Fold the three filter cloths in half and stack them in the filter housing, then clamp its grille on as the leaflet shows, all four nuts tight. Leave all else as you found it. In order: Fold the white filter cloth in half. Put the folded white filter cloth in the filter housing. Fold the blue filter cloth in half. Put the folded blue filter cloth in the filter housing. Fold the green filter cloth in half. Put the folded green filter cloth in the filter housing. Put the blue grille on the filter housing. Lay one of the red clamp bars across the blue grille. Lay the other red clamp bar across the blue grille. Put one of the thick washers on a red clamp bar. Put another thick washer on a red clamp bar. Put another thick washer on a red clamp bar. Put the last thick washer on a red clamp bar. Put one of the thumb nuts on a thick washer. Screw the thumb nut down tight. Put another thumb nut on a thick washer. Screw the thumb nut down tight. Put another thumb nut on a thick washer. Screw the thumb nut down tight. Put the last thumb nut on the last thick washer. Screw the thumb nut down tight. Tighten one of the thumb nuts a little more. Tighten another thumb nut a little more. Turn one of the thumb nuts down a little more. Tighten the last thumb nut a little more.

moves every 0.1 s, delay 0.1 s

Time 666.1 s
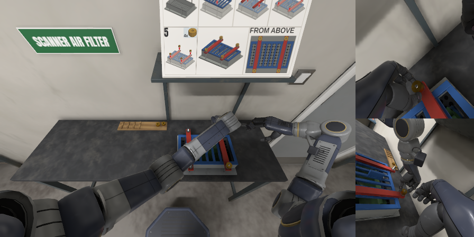C549 R592631338469593521424462552064t515507624i521586626m504587625r488587622l472589609e589627262 L556651358502600500486501401005t515461623i515425625m507456564r490459557l478460552e488611284 E500549

L499499498500528500500
L499499499500530499500r499498499
L500499499500529499500
L500499498500528500500
L499499498500526500500t497490496
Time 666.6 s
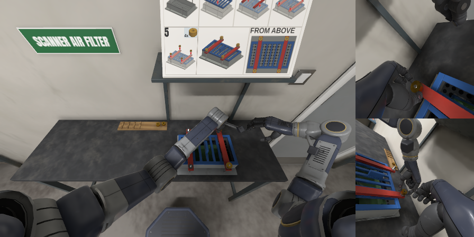C549 R592631338469593521424462552064t515507624i521586626m504587625r488587622l472589609e589627262 L556651358502600500444501417006t518461624i514424625m507455563r490457556l478459551e482615286 E500549

L500499497500520499500
L500499497500514499500
L500498497499511500500
L500499497500496500500
hold
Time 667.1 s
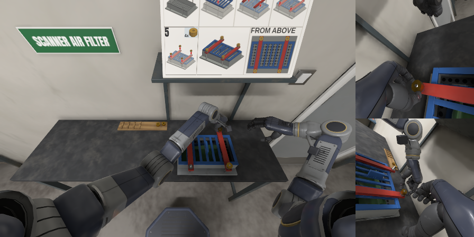C550 R592631338469593521424462552064t515507624i521586626m504587625r488587622l472589609e589627262 L555651359501600499421501439004t516459623i514425625m507455563r489457556l478459551e480614289 E500549

hold
hold
hold
L499499499500500500500t500495499i502507499
Lt500499500i500501500
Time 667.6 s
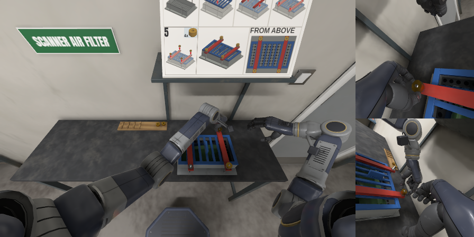C549 R592631338469593521424462552064t515507624i521586626m504587625r488587622l472589609e589627262 L555651359502600500425501434004t515459623i514425625m507455563r489457556l478459551e480614288 E500549

Lt500501500i500498500
Lt500502500i500497500
Lt500503500i500496500
Lt500512500i500493500m500501502r500501502l500500502
Lt500522501i500491500m500501506r500502504
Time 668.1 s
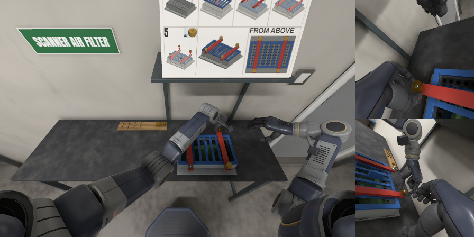C549 R592631338469593521424462552064t515507624i521586626m504587625r488587622l472589609e589627263 L555651360502600500425501434010t515463623i514421625m507455563r490457556l478459551e480614289 E500549

Lt500520501i501496500m500502507r501503505l501502505
Li501501500m500501507r500501506l500501503
Li501505500m500500505l501502503
Lt500502500i500505500r500499503l501501503
Lm500499502r500500502
